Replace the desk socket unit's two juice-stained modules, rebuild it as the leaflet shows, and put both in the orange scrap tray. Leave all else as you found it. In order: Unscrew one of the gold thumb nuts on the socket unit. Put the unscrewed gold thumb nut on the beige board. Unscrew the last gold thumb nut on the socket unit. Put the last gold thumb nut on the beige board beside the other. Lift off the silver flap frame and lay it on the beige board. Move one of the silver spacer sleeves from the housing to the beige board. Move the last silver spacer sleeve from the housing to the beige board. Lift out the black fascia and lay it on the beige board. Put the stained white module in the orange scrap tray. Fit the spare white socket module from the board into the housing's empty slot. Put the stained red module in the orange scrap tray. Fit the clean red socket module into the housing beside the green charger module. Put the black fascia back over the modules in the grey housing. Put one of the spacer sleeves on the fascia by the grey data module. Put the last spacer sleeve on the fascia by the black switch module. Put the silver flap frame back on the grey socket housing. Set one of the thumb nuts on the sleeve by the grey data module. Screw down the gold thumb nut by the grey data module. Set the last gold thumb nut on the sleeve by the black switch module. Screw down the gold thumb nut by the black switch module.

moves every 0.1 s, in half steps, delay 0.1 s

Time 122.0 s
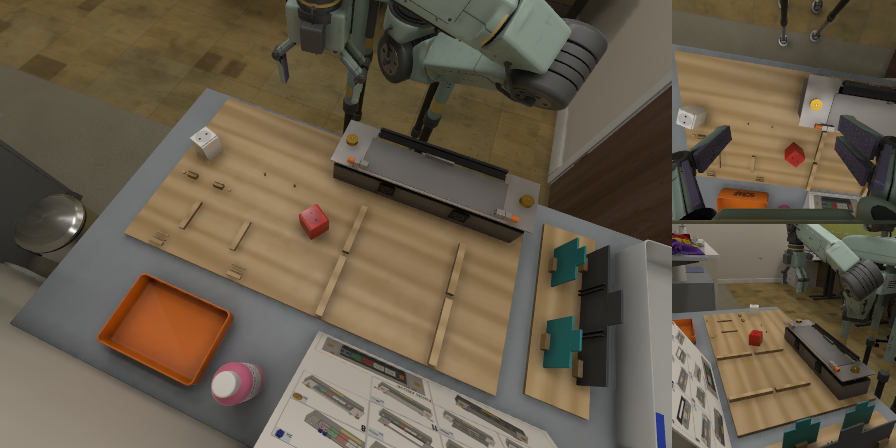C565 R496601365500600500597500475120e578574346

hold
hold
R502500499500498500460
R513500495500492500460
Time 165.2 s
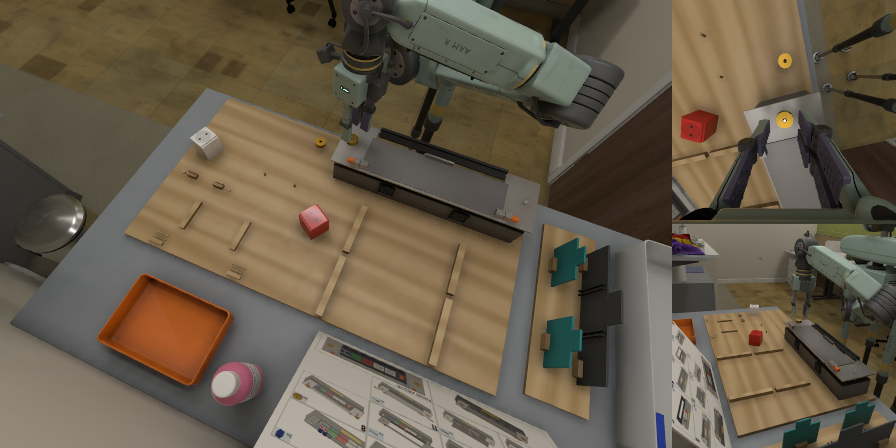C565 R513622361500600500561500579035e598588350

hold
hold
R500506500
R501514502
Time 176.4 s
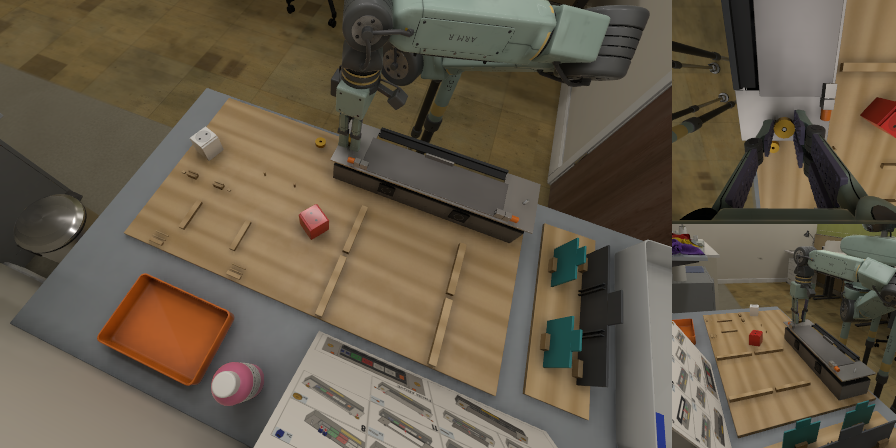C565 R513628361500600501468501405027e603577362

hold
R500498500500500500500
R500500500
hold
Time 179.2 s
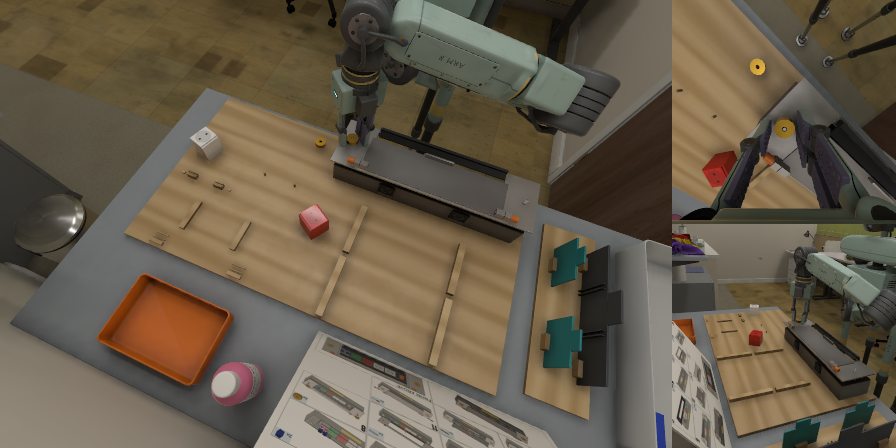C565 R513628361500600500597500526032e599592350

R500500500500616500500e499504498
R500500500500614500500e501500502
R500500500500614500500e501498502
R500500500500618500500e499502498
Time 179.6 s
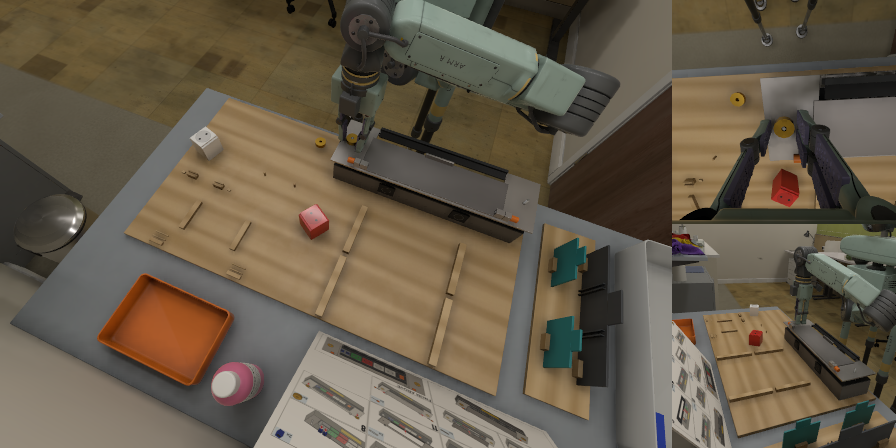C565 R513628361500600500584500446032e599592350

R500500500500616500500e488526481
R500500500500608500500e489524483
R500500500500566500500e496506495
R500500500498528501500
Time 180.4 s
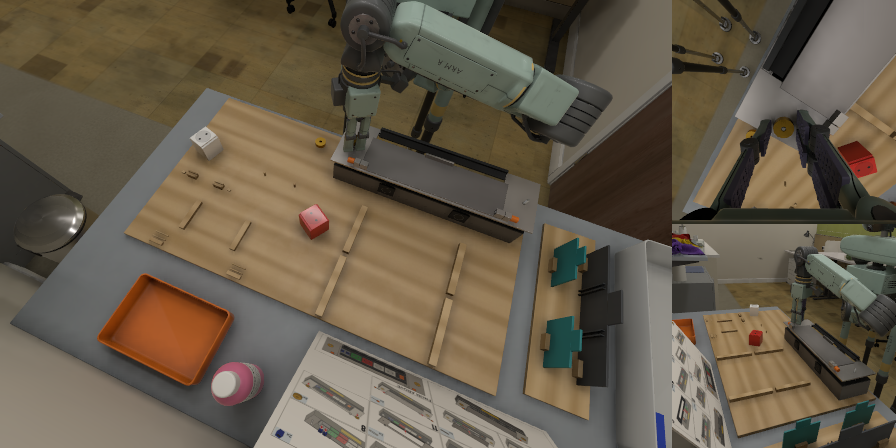C565 R513628361499600500516500401030e598595347

hold
R500500500500492500500
R500500500500452500500
R500500500500412500500e522438545
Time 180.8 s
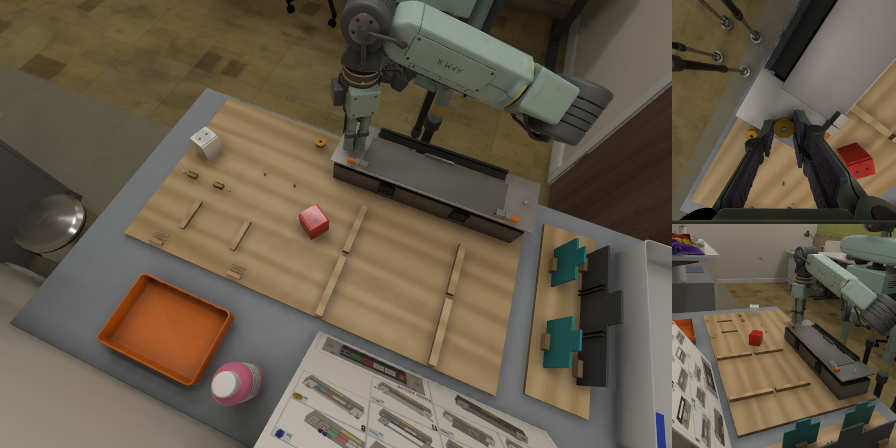C565 R513628361500600500522500402023e598595348

R500500500500390500500
R500500500500386500500e514446544
R500500500500384500500e505472524
R500500500500386500500e500492506
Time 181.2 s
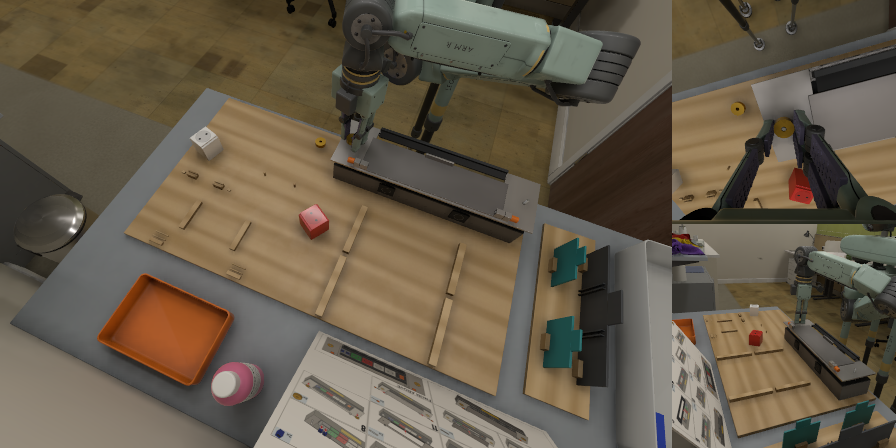C565 R513628361500600500585500447023e602582357

R500500500500384500500e499502498
R500500500500384500500e498506494
R500500500500386500500e499496503
R500500500500386500500e501494504
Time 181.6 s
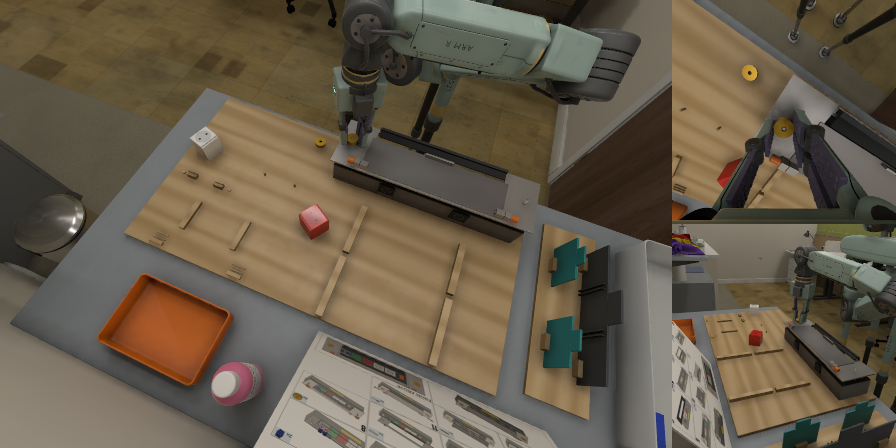C565 R513628361500600500596500526023e602582357

R500500500500382500500e500498500
R500500500500384500500e498506494
R500500500501384502500e500502500
R500500500501386502500e501498504
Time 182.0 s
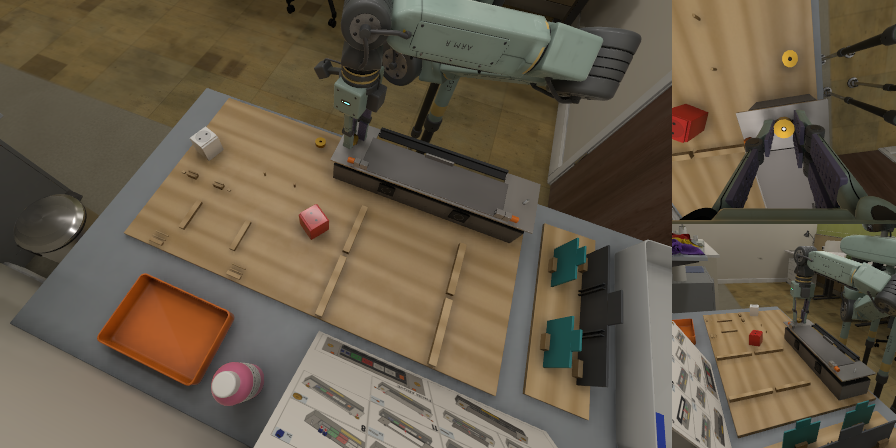C565 R513628361501600500544500590023e602581358

R500500500500386500500e500498500
R500500500500382500500e496504495
R499500498500386500500e498506494
R499500498500384500500e500500500
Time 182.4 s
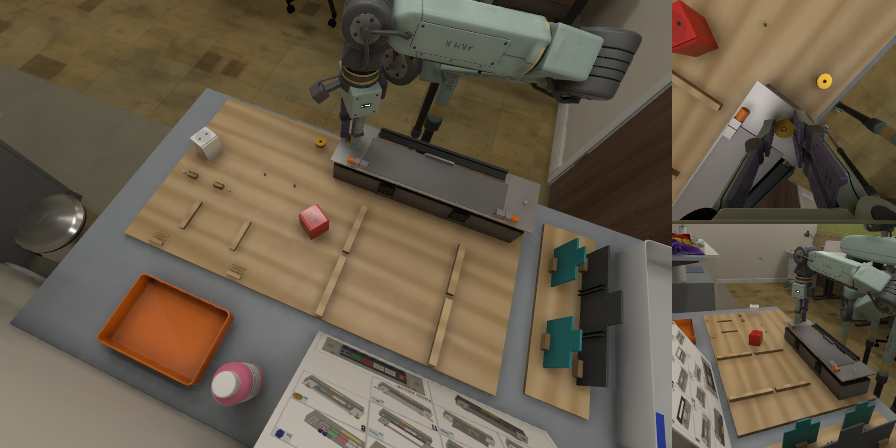C565 R513628361500600500463500593023e602581358

R499500498500386500500e501498502
R499500498500384500500e499502498
R499500498500384500500e501496504
R500500500500386500500e502494506
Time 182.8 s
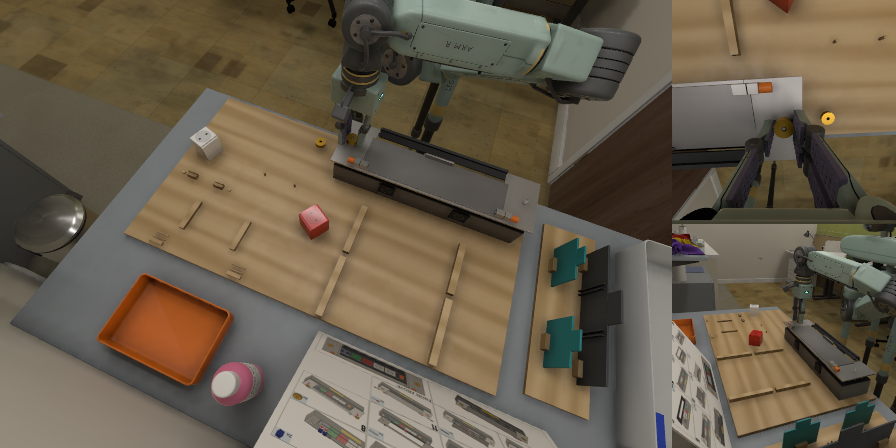C565 R513628361500600501407500536023e602582357

R500500500498384501500e501500502
R500500500500386500500e499506496
R499500498500386500500e501498502
R499500498500386500500e502488510
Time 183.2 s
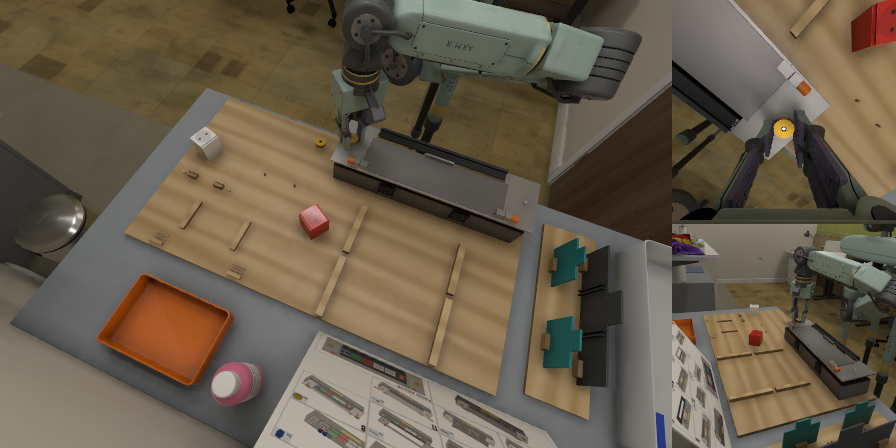C565 R513628361500600501411500455023e602581358

R500500500500384500500e504472526
R500500500500394500508
R500500500500430500500e503460535
R500500500500472500500
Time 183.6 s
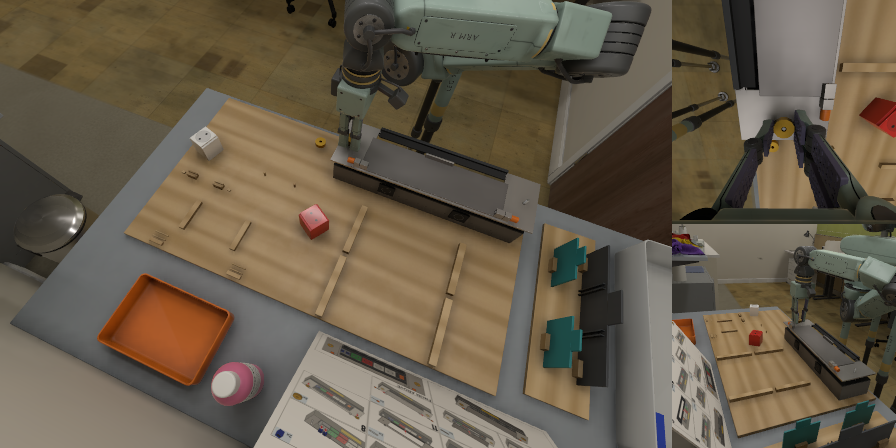C565 R513628361500600500469500405028e603576363

R500500500500496500500
hold
hold
hold
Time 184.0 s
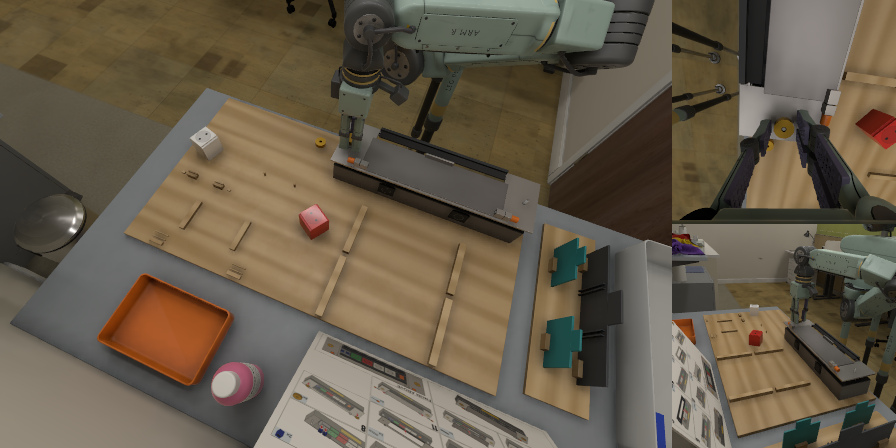C565 R513628361500600500474500404031e603573365

hold
R500500500500546500500
R500500500500592500500e491564443
R499502498500612500500
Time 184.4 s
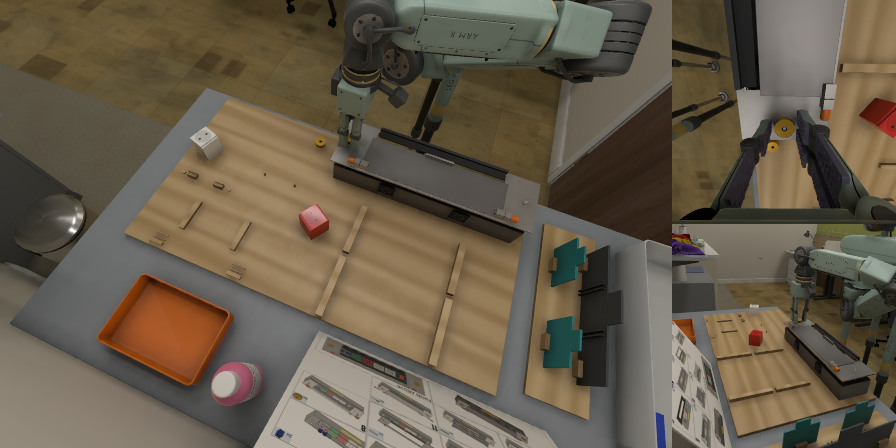C565 R513628361500600500453500412031e603576363

R499502498500614500500
R500500500499616498500e480556452
R500500500499614498500e487524477
R500500500500614500500e497498499
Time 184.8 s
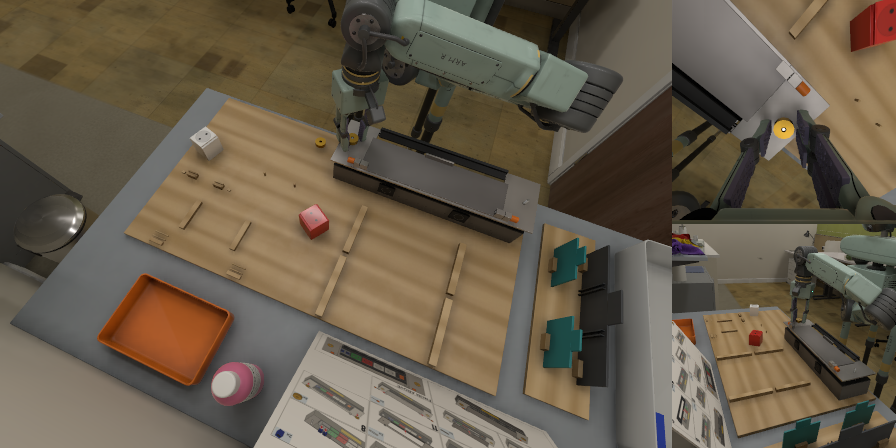C565 R513628361500600500403500476031e600591351

R500500500500612500500e499500498
R501500502500616500500e499502498
R500500500500616500500e501498502
R500500500500614500500e501498502
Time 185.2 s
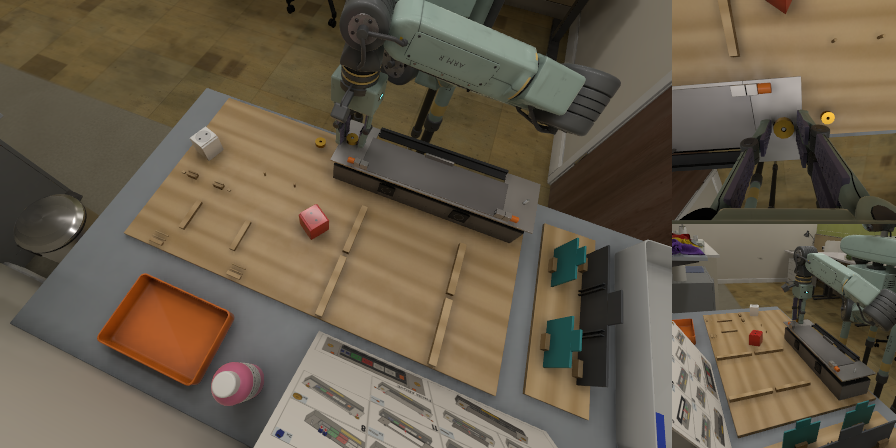C565 R513628361500600500416500554031e599591350

R500500500500616500500e499502498
R500500500500614500500e500500500
R500500500500614500500e499502498
R500500500500614500500e500500500
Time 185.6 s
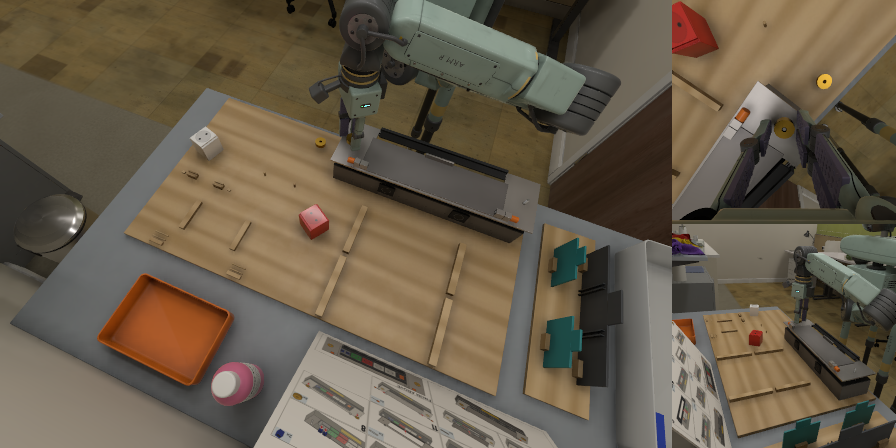C565 R513628361500600500484500599031e599591350

R500500500500614500500e501496504
R500500500500614500500e502502499
R500500500500616500500e499504498
R500500500500614500500e503498501
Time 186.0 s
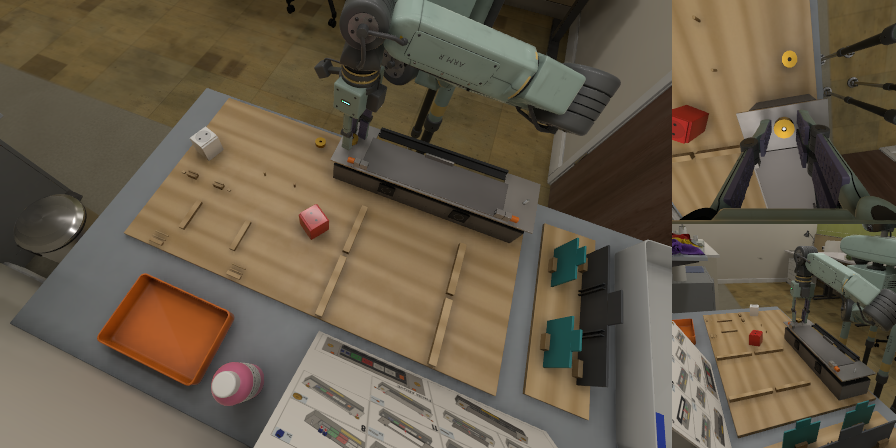C565 R513628361500600500562500579031e599591350

R500500500500614500500e500500500
R500500500500614500500e502502499
R500502500500614500500e501500502
R500500500500616500500e502494506
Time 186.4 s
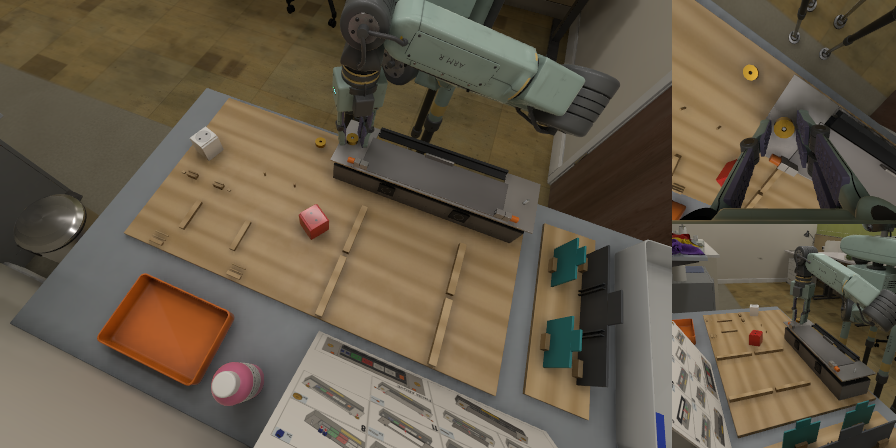C565 R513628361500600500600500507031e599592349

R500500500500614500500e500500500
R500500500500614500500e500500500
R500500500500616500500e503496503
R500500500500616500500e495510493
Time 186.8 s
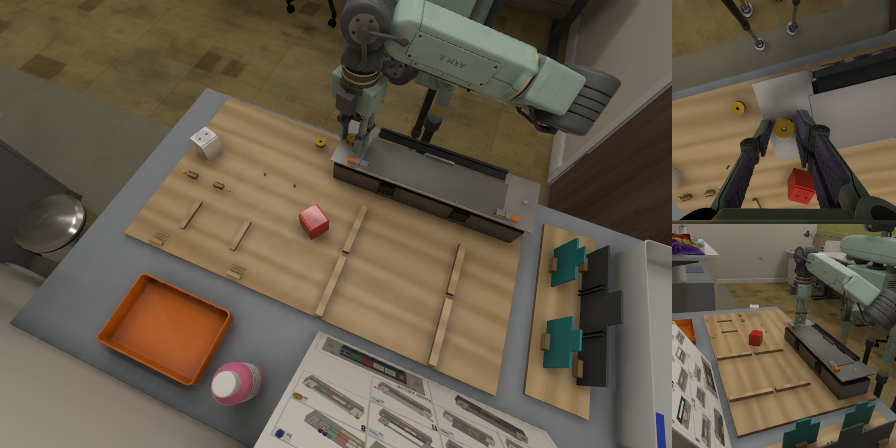C565 R513628361500600500573500431031e599592350

R500500500500606500500
R500500500500568500500
R500500500500528500500
hold
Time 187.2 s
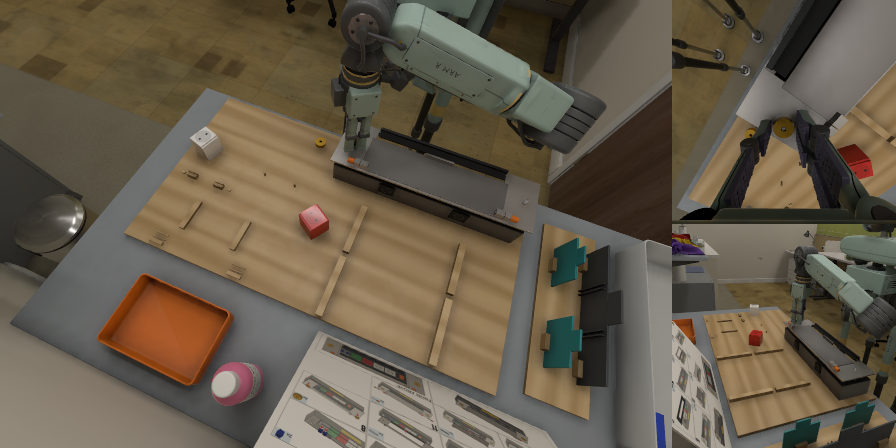C565 R513628361500600500519501402031e597597346

R500500500500500500489
hold
hold
hold
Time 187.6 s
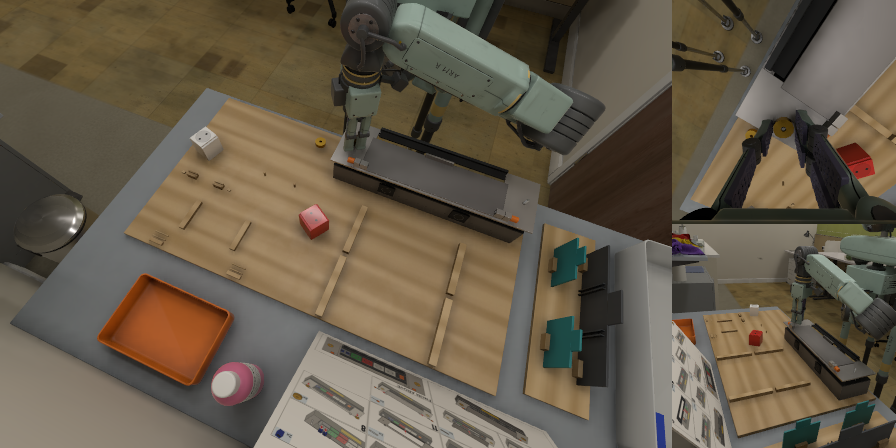C565 R513628361499600501519501402025e597598345

hold
hold
R500500500500492500500e505486509
R500500500500454500500e516462526
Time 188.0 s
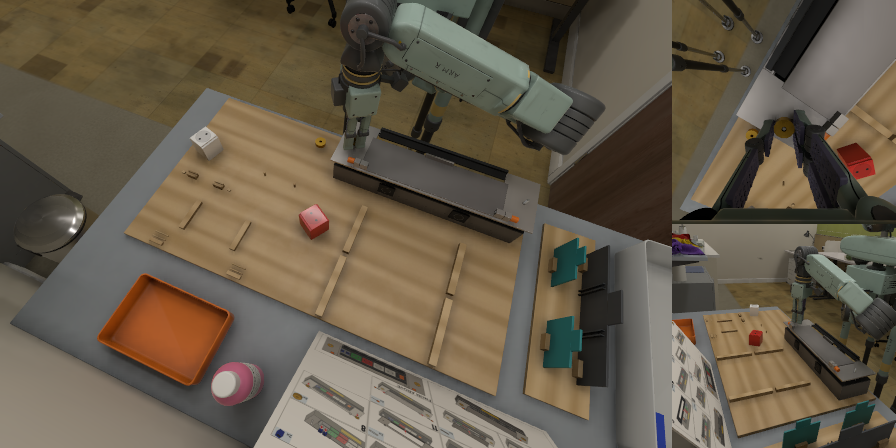C565 R513628361499600501519501402023e597598345

R500500500499412498500
R500500500499390498500e526424557
R500500500500386500500
R500500500500384500500e511460534
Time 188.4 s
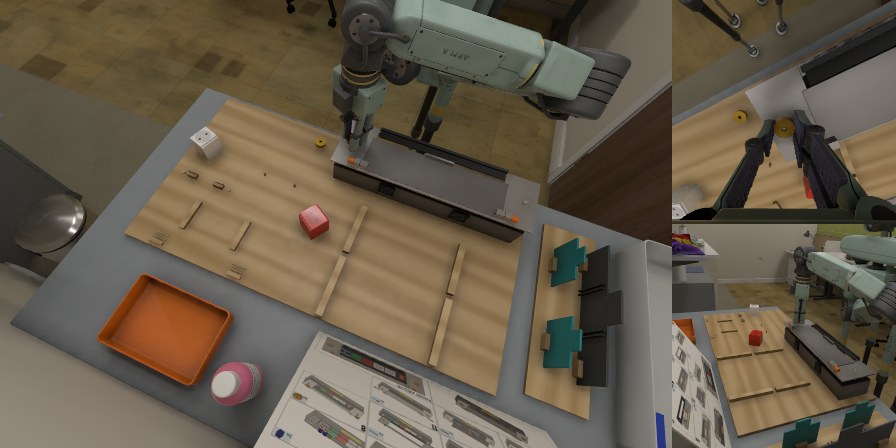C565 R513628361500600500574500432023e601587353

R500500500500386500500e502494506
R500500500500386500500e500500500
R500500500500384500500e501496502
R500500500500384500500e500498500
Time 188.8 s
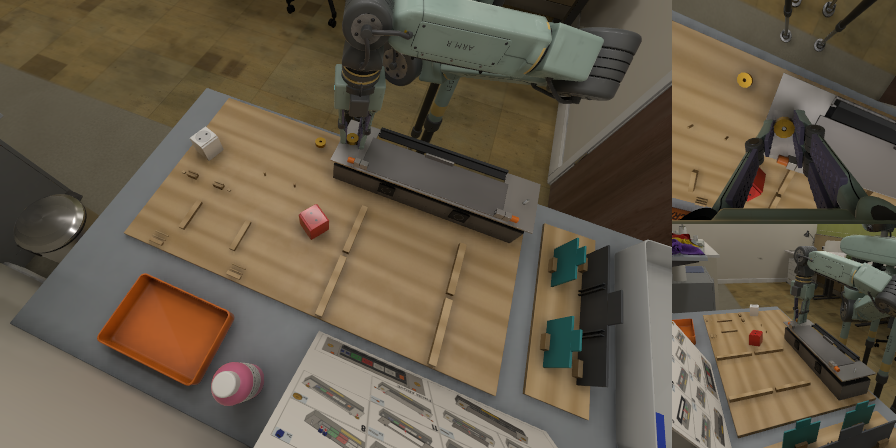C565 R513628361500600500600500509023e602582358

R500500500500384500500e499504496
R500500500500388500500e498506494
R500500500500386500500e498498501
R498500501500386500500e500498500
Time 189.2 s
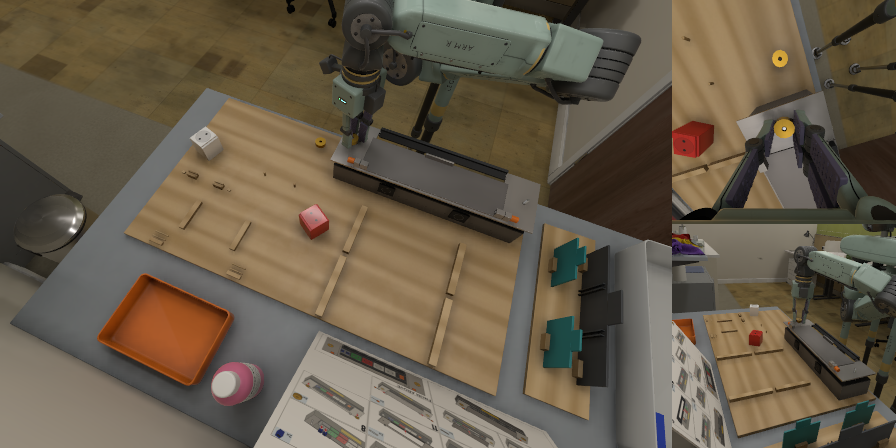C565 R513628361500600500560500580023e602582357

R498500501500386500500e499502496
R498500501500384500500e500506494
R498500501500384500500e501496504
R498500501500386500500e501496504
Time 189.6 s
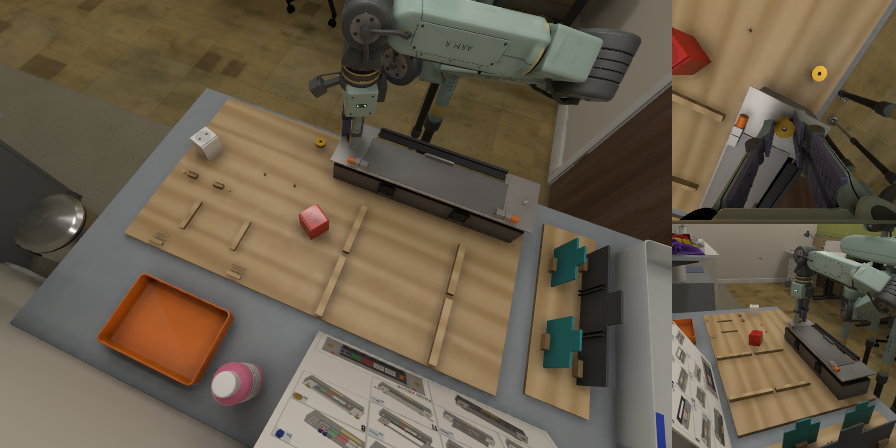C565 R513628361501600500482500598023e602582357

R498500501500384500500e500498500
R497500499501382502500e502502499
R497500499500382500500e501496502
R497500499500386500500e500500500
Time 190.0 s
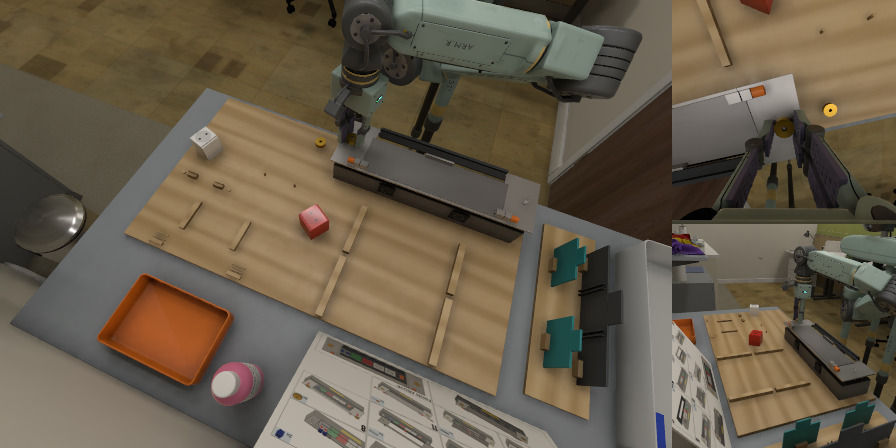C565 R513628361500600501415500553023e602581358

R499500498498384501500e500506496
R499500498498384501500e500508496
R499500498500386500500e501498502
R499500498500382500500e501498502
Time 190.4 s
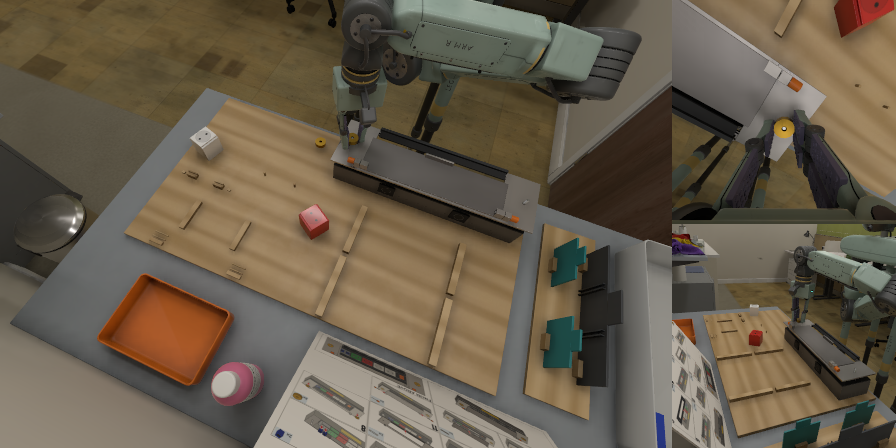C565 R513628361500600500404500473023e602581358

R499500498498384501500e504484516
R499500498498386501500
R499500498500392500508e505462535
R499500498500432500500e501490508
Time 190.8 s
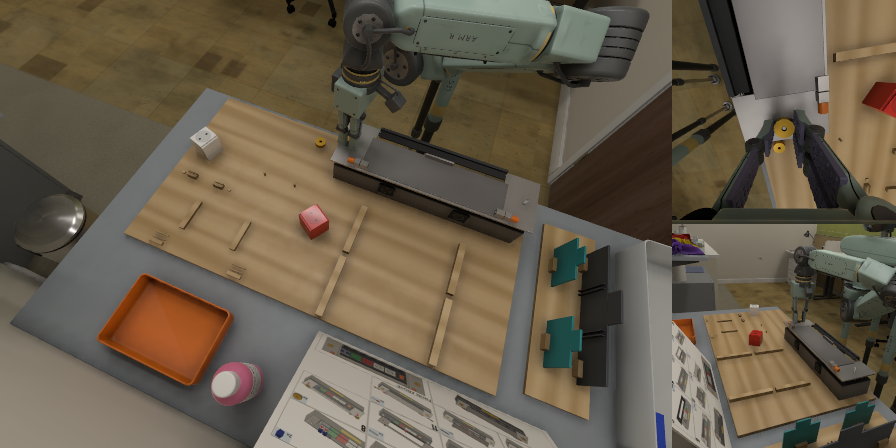C565 R513628361500600500456500410023e603577362

R501500497500472500500
hold
hold
hold
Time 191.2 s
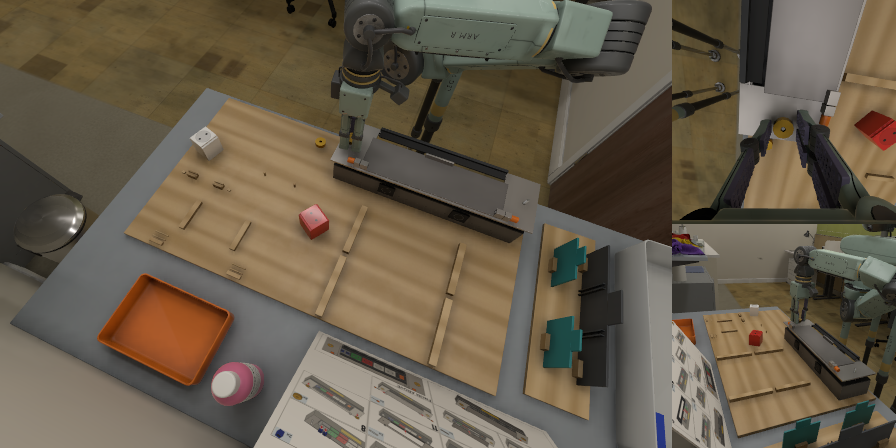C565 R513628361500600500476500403031e603575363

R500500500
hold
hold
hold
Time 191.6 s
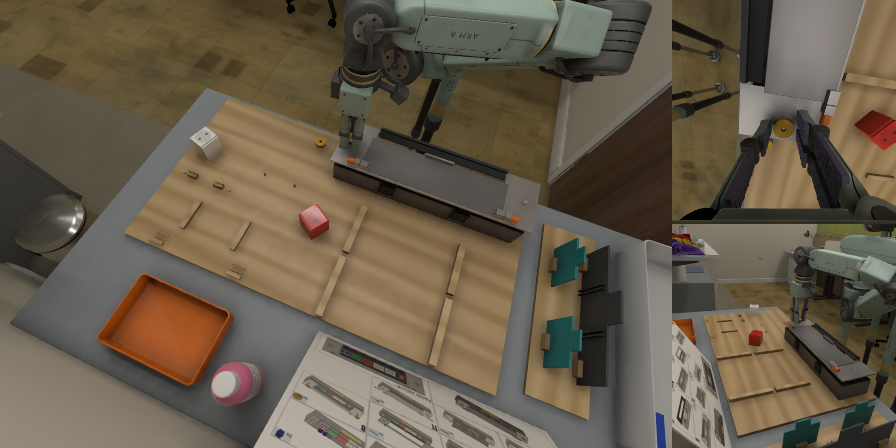C565 R513628361500600500475500403031e603575363

R500500500500544500500
R500500500500588500500e490560446
R498500501500606500500
R500502500500608500500
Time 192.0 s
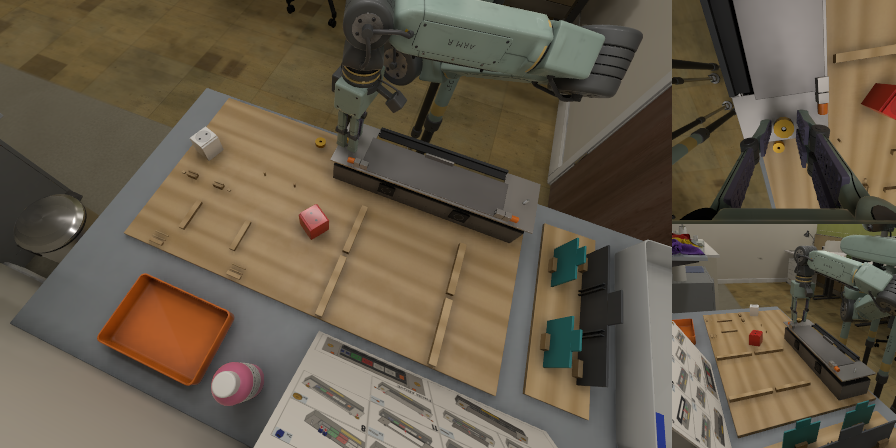C565 R513628361500600500439500420031e602581358

R500500500499608498500e485546461
R500500500499608498500e488522479
R498500501500606500500e497498499
R500500500500608500500e500500500
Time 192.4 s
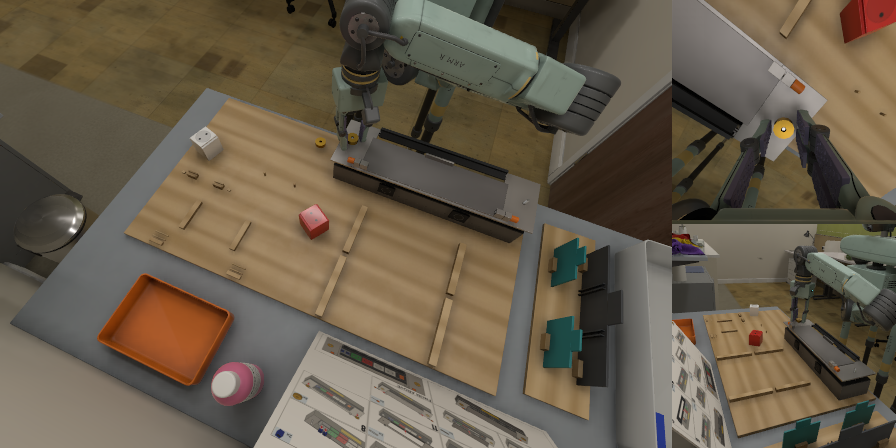C565 R513628361500600500401500485031e599591350

R502500499500608500500e501498502
R500500500500608500500e500500500
R500500500500606500500e501498502
R500500500500606500500e501496504
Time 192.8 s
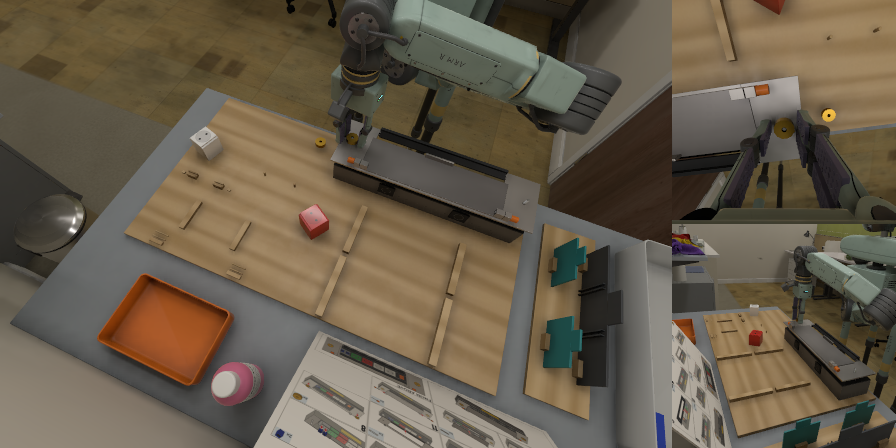C565 R513628361500600500420500560031e599591350

R500500500500606500500e501498502
R500500500500608500500e498506494
R500500500500606500500e499504496
R500500500500606500500e499502498
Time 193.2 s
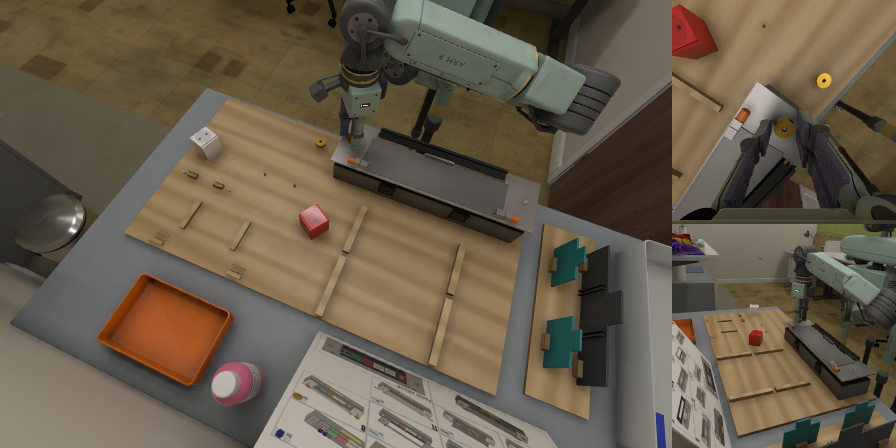C565 R513628361500600500485500599031e599591350

R500500500500608500500e501498502
R500500500500608500500e506496504
R500500500500608500500e503498503
R500500500500606500500e503496503
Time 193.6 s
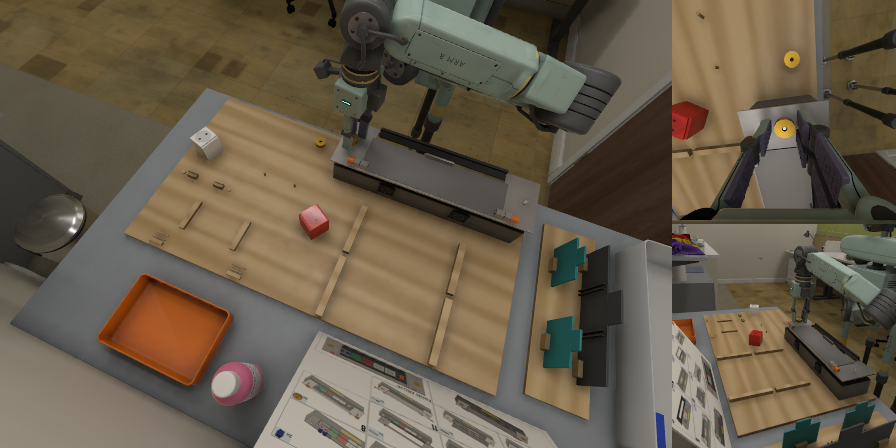C565 R513628361500600500559500581031e599591350

R500500500500608500500e499502498
R500500500500608500500e498508494
R500502500500610500500e497506497
R500500500500608500500e501496504
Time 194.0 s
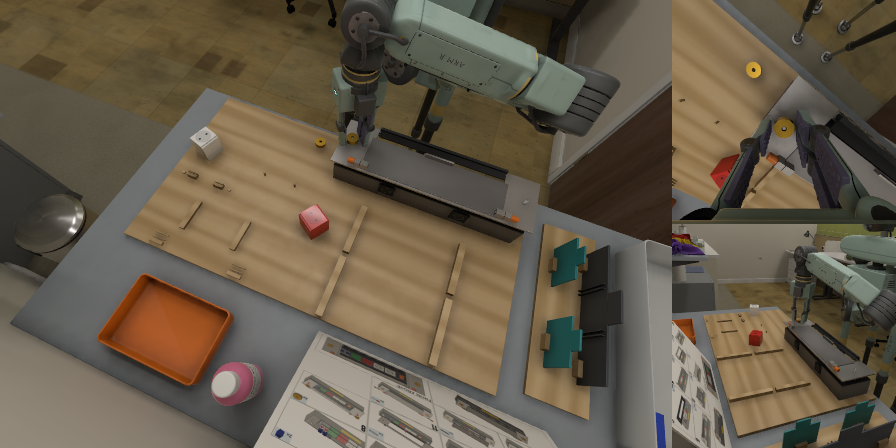C565 R513628361500600500599500516031e599592349

R500500500500606500500e499496503
R500500500500606500500e501496504
R500500500500608500500e499502498
R500500500500610500500e498508494
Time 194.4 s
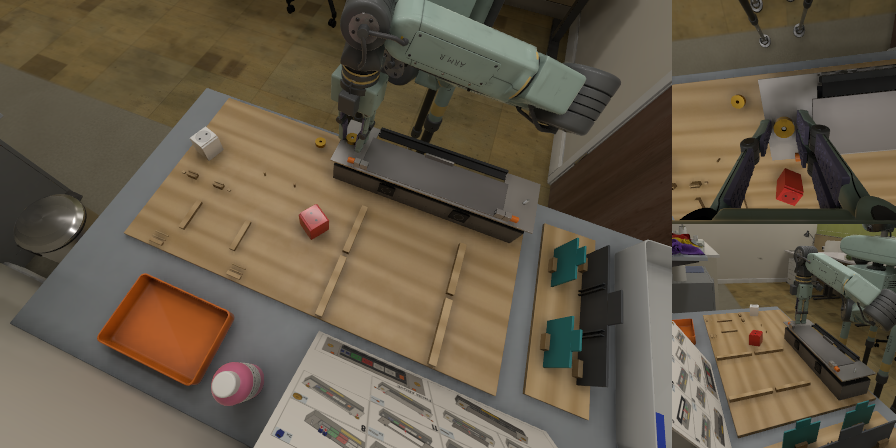C565 R513628361500600500582500442031e599591350

R500500500500608500500e494514489
R500500500500602500500e492520486
R500500500500564500500
hold
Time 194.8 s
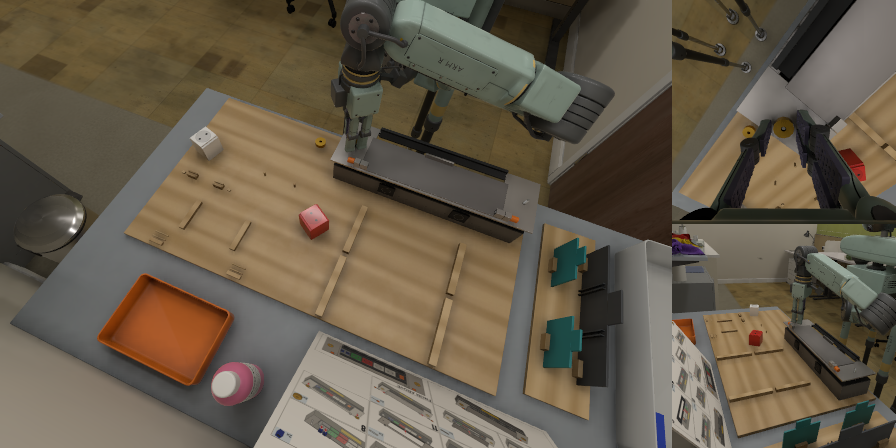C565 R513628361500600501522501402031e598594348

hold
R500500500500500500489
hold
hold
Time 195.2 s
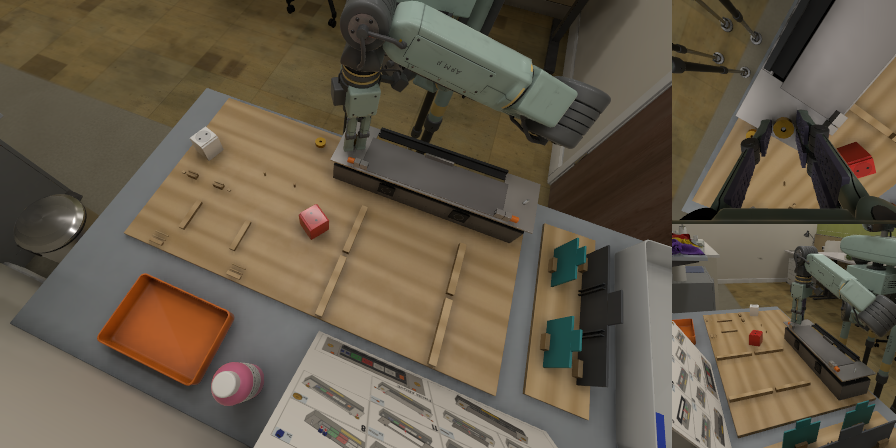C565 R513628361500600501517501402028e598596347

hold
R499498498498492501500
R499498498498452501500e514464527
R499498498500410500500
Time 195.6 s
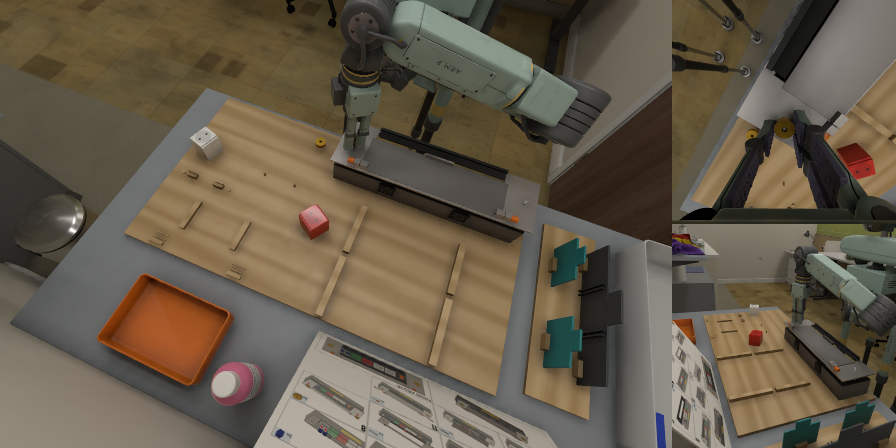C565 R513628361500600500529501404023e599593349

R499498498500388500500e525420561
R499498498500384500500e517434551
R502498499500384500500e507472525
R502498499500384500500e497498503
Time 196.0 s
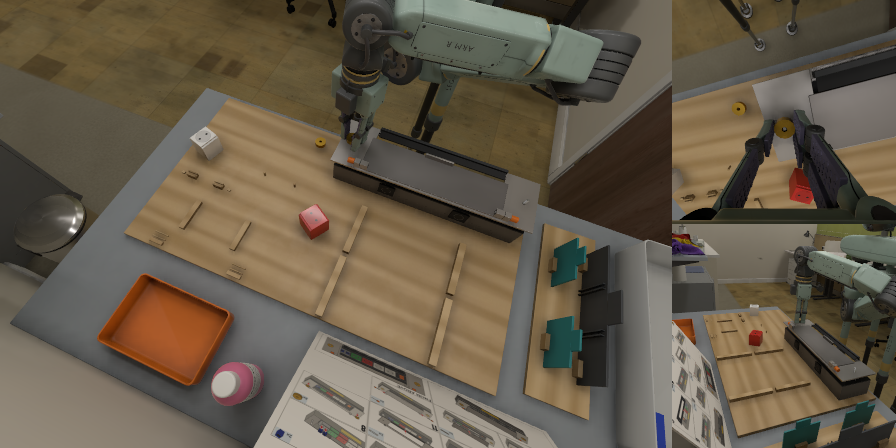C565 R513628361499600500590501457023e602582358

R500498500499386498500e495504493
R500498500500386500500e499494503
R500498500500384500500e500490506
R500498500500384500500e501498502
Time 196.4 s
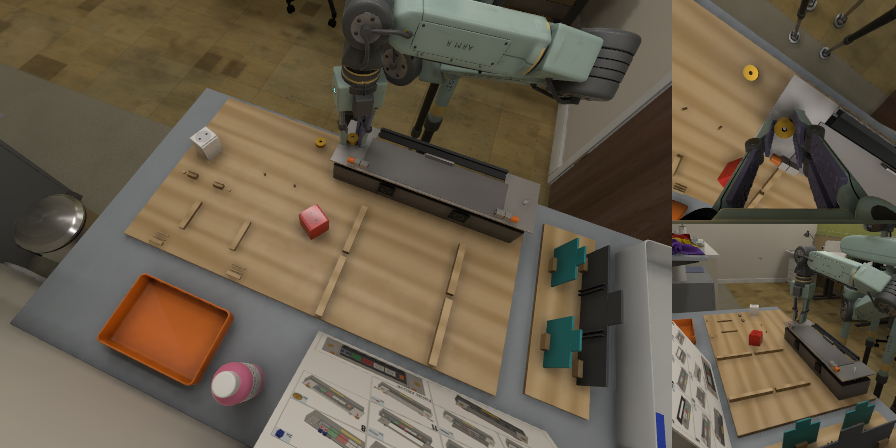C565 R513628361500600500596500528023e602582358

R500498500500384500500e498506494
R500498500500386500500e499500498
R500498500500386500500e501494504
R500498500500384500500e503498501
